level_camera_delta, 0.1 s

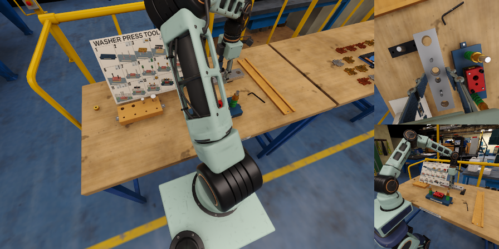R 172 506 605, 0 100 1, 34 1 -94, 55. Base. Camera 626, 0 85 53, 100 0 0

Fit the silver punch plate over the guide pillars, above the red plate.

R495459480500500500491 B500500500
